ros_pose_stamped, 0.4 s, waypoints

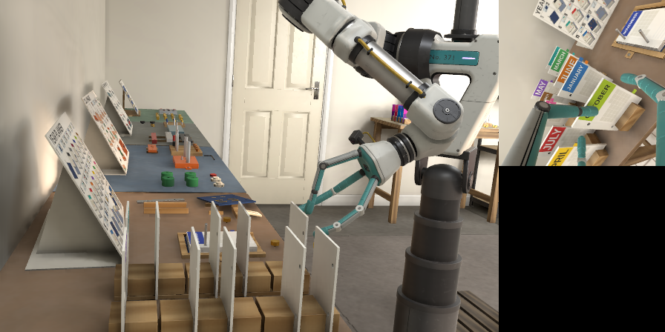R 548 -123 966, 62 -62 -49, -35 34 -87, 107, tips 0 23 184, 68 39 200, -68 39 200. Base. Camera 1401 330 1222, -82 -54 -19, -56 82 6
pose: {position: {x: 0.5484, y: -0.1234, z: 0.9659}, orientation: {x: -0.333, y: 0.796, z: -0.468, w: 0.191}}
gripper: {position: 0.1071}
thumb: {thumb_x: 0.0000, thumb_y: 0.0232, thumb_z: 0.1842}
index: {index_x: 0.0677, index_y: 0.0395, index_z: 0.2000}
middle: {middle_x: -0.0681, middle_y: 0.0388, middle_z: 0.1996}
base: {forward: 0.0000, left: 0.0000, turn_left: 0.000}

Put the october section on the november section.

pose: {position: {x: 0.5570, y: -0.1331, z: 0.9460}, orientation: {x: -0.334, y: 0.796, z: -0.467, w: 0.192}}
gripper: {position: 0.1069}
thumb: {thumb_x: 0.0000, thumb_y: 0.0230, thumb_z: 0.1843}
index: {index_x: 0.0675, index_y: 0.0394, index_z: 0.2000}
middle: {middle_x: -0.0683, middle_y: 0.0389, middle_z: 0.1998}
base: {forward: 0.0001, left: 0.0001, turn_left: 0.000}
